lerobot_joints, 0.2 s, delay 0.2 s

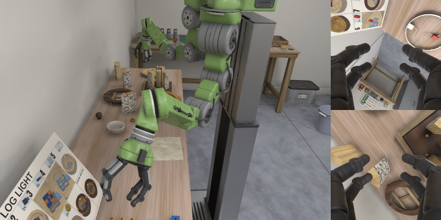R joints 60 -4 67 51 141 117 -55, 346 -659 206, 16 -29 -94, -69 65 -32, 51, tips 19 -33 147, 18 34 146, -18 34 147, -18 -33 147. L joints 52 -12 61 77 146 108 108, 407 620 252, 36 46 -81, -87 -14 -47, 51, tips 18 33 147, 18 -33 147, -18 -33 147, -18 33 147. Torso joints 822. Base. Camera 348 1126 779, -9 -87 -48, -100 8 3
{"right_j1.pos": 60.0, "right_j2.pos": -3.7, "right_j3.pos": 67.5, "right_j4.pos": 50.9, "right_j5.pos": 140.6, "right_j6.pos": 116.7, "right_j7.pos": -54.9, "right_grip.pos": 40, "right_thumb_x.pos": 18.6, "right_thumb_y.pos": -33.1, "right_thumb_z.pos": 146.6, "right_index_x.pos": 18.4, "right_index_y.pos": 33.6, "right_index_z.pos": 146.4, "right_middle_x.pos": -18.4, "right_middle_y.pos": 33.9, "right_middle_z.pos": 147.1, "right_ring_x.pos": -18.4, "right_ring_y.pos": -32.9, "right_ring_z.pos": 146.8, "left_j1.pos": 52.5, "left_j2.pos": -12.1, "left_j3.pos": 60.7, "left_j4.pos": 76.6, "left_j5.pos": 145.6, "left_j6.pos": 108.2, "left_j7.pos": 108.4, "left_grip.pos": 40, "left_thumb_x.pos": 18.4, "left_thumb_y.pos": 33.2, "left_thumb_z.pos": 146.6, "left_index_x.pos": 18.4, "left_index_y.pos": -33.4, "left_index_z.pos": 146.7, "left_middle_x.pos": -18.4, "left_middle_y.pos": -33.4, "left_middle_z.pos": 146.7, "left_ring_x.pos": -18.4, "left_ring_y.pos": 33.4, "left_ring_z.pos": 146.7, "t1.pos": 821.9, "forward.pos": 0.0, "left.pos": 0.0, "turn_left.pos": 0.0}

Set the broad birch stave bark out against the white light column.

{"right_j1.pos": 53.0, "right_j2.pos": 21.8, "right_j3.pos": 53.5, "right_j4.pos": 29.8, "right_j5.pos": 139.1, "right_j6.pos": 119.8, "right_j7.pos": -57.4, "right_grip.pos": 40, "right_thumb_x.pos": 18.6, "right_thumb_y.pos": -33.0, "right_thumb_z.pos": 146.6, "right_index_x.pos": 18.4, "right_index_y.pos": 33.8, "right_index_z.pos": 146.3, "right_middle_x.pos": -18.4, "right_middle_y.pos": 34.2, "right_middle_z.pos": 147.1, "right_ring_x.pos": -18.4, "right_ring_y.pos": -33.6, "right_ring_z.pos": 146.8, "left_j1.pos": 52.5, "left_j2.pos": -12.1, "left_j3.pos": 60.7, "left_j4.pos": 76.6, "left_j5.pos": 145.6, "left_j6.pos": 108.2, "left_j7.pos": 108.4, "left_grip.pos": 40, "left_thumb_x.pos": 18.4, "left_thumb_y.pos": 33.1, "left_thumb_z.pos": 146.6, "left_index_x.pos": 18.4, "left_index_y.pos": -33.4, "left_index_z.pos": 146.9, "left_middle_x.pos": -18.4, "left_middle_y.pos": -33.4, "left_middle_z.pos": 146.9, "left_ring_x.pos": -18.4, "left_ring_y.pos": 33.4, "left_ring_z.pos": 146.9, "t1.pos": 821.8, "forward.pos": 0.0, "left.pos": 0.0, "turn_left.pos": 0.0}
